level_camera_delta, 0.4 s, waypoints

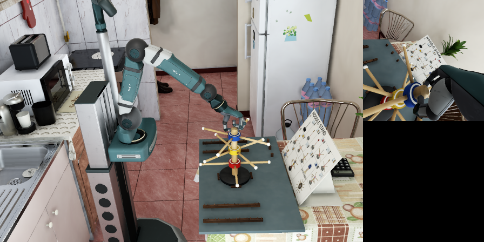R 176 910 1459, 1 99 -17, 100 1 9, 14, tips 17 27 107, 18 66 109, 6 45 63. Base. Camera 1192, -4 50 87, 100 8 0

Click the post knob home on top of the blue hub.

R500499500500500499503t500497500i500503500m500500501 B500500500
